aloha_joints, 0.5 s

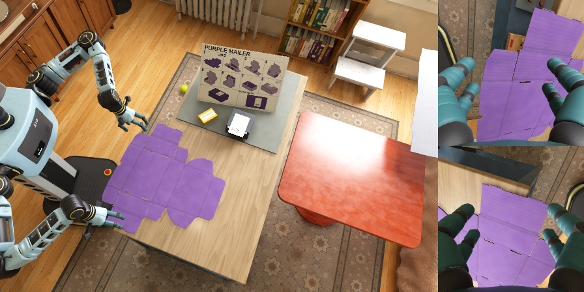R joints 66 72 -55 123 -103 93 49, 437 -286 874, 30 -1 -95, -95 2 -30, 86, tips 19 -51 131, 19 51 131, -19 51 131, -19 -51 131. L joints 109 53 -102 121 -94 79 67, 446 163 876, 32 -2 -95, 95 -4 32, 85, tips 19 51 131, 19 -51 131, -19 -52 131, -19 51 131. Torso joints 543. Base. Camera 843 -471 2094, 0 43 -90, 99 10 5
[1.907, 0.920, -1.788, 2.117, -1.649, 1.377, 1.166, 0.76, 0.019, 0.051, 0.131, 0.019, -0.051, 0.131, -0.019, -0.052, 0.131, -0.019, 0.051, 0.131, 1.153, 1.255, -0.966, 2.154, -1.790, 1.623, 0.852, 0.77, 0.019, -0.051, 0.131, 0.019, 0.051, 0.131, -0.019, 0.051, 0.131, -0.019, -0.051, 0.131, 0.543, 0.000, 0.000, 0.000]

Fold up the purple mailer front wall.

[1.785, 1.006, -1.749, 2.251, -1.678, 1.065, 0.852, 0.77, 0.019, 0.051, 0.131, 0.019, -0.051, 0.131, -0.019, -0.052, 0.131, -0.019, 0.051, 0.131, 1.262, 0.672, -1.102, 1.622, -1.898, 1.786, 0.990, 0.77, 0.019, -0.051, 0.131, 0.019, 0.052, 0.131, -0.019, 0.052, 0.131, -0.019, -0.051, 0.131, 0.543, 0.000, 0.000, 0.000]
